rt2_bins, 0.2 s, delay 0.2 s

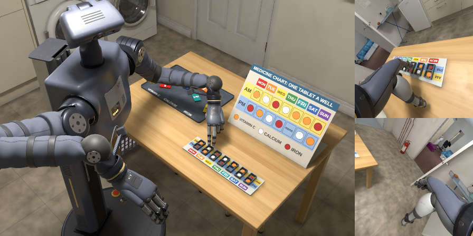R 383 -380 390, 0 0 -100, 100 0 0, 96, tips 15 -12 123, 21 106 124, 4 106 125, -13 107 122, -28 104 102. L 403 275 57, 2 -4 -100, -34 94 -5, 96, tips 15 11 123, 23 -105 124, 6 -105 125, -10 -40 66, -21 -39 59. Base. Camera 661 -912 1236, -24 70 -67, 95 33 0

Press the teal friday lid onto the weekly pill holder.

0 128 128 128 128 128 128 0 128 128 128 128 128 128 128 128 128 128 128 128 128 128 128 111 161 127 133 129 134 64 128 128 128 128 129 128 128 129 127 128 128 128 128 128 128 128 128 128
